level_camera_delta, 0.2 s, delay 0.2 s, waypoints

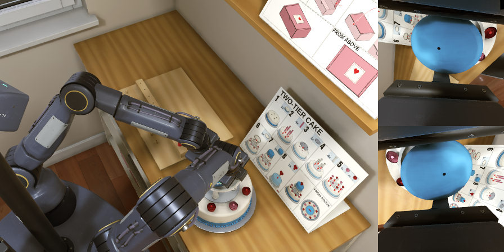R 137 1028 615, 24 93 28, 61 -37 70, 0. L 53 1027 688, 24 93 29, -59 37 -71, 0. Base. Camera 1238, -1 78 62, 100 1 0

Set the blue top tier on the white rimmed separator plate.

R498507502500500500501 L502507497500501499501 B500500500
